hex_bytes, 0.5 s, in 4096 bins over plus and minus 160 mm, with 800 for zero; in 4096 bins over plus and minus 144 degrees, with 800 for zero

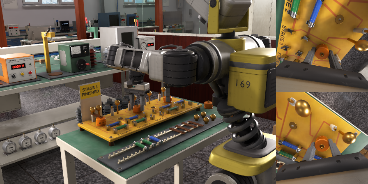R 139 432 1432, 0 100 0, 7 0 100, 43. L -17 431 1291, 0 100 0, -84 0 55, 43. Base. Camera 483, -1 27 96, 100 3 0

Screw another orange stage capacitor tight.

7FD7FF8048017FCB8AA6F800804803801802B88A6F800800800
